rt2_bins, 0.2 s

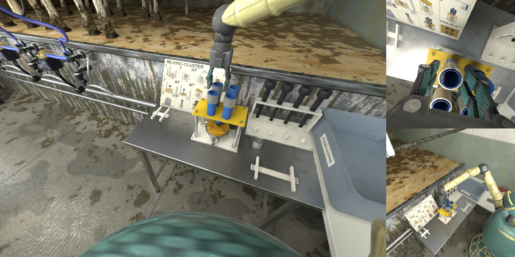R 736 -43 292, 0 -1 -100, -26 -97 1, 58. Camera 131 8 623, 70 7 -71, 10 -100 0

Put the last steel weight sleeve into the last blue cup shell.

0 128 128 132 128 128 128 124
